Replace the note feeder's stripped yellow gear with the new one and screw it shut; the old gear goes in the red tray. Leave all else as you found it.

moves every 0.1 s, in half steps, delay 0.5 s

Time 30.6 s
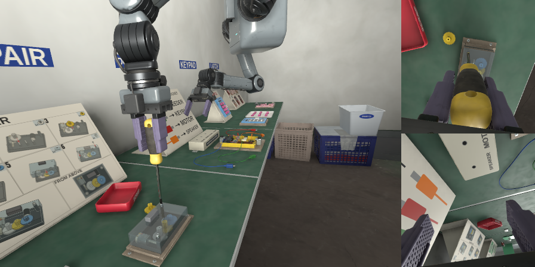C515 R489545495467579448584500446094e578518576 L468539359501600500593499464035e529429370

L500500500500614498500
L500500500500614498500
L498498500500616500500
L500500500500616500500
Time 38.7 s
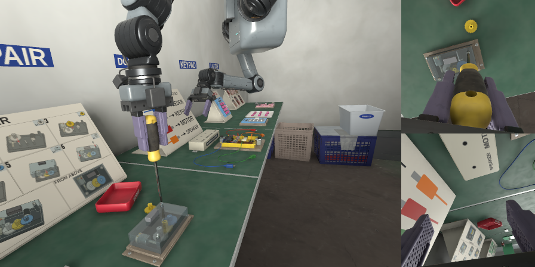C515 R489545495467579448584500446094e578519576 L469537359500600500582500557035e511407385

L500500500500522500500
hold
L498498500
hold
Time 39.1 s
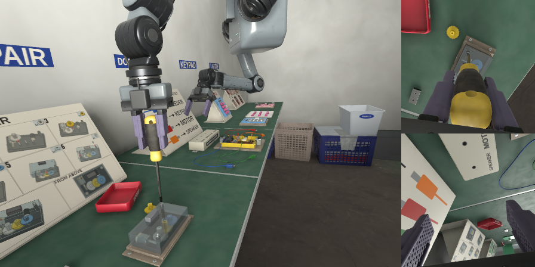C515 R489545495467579448584500446094e578519576 L469537359500600500597500474035e506405389

hold
L500510500
L498520500500492500500
L500514500500452500500
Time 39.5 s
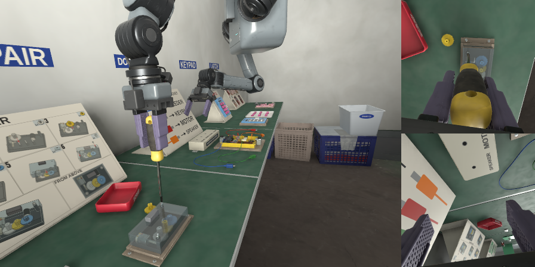C515 R489545495467579448584500446094e578519576 L469537360500600500585500448035e503405391

L502508500500410500500
L502508500500390502500
L502508500498384502500
L502508500498384502500
